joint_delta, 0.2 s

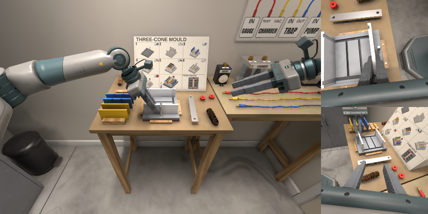R joints 70 73 -51 112 -62 62 -30, 584 -286 174, 34 74 -57, 91 -42 -1, 50. L joints 92 33 -86 101 -77 69 -23, 604 21 56, 0 -47 -88, -100 0 0, 8. Torso joints 584. Base. Head 0 40. Camera 140 -1 458, 76 0 -65, 0 -100 0

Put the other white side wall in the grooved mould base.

L493501497502494495499492 B500500500 E499500
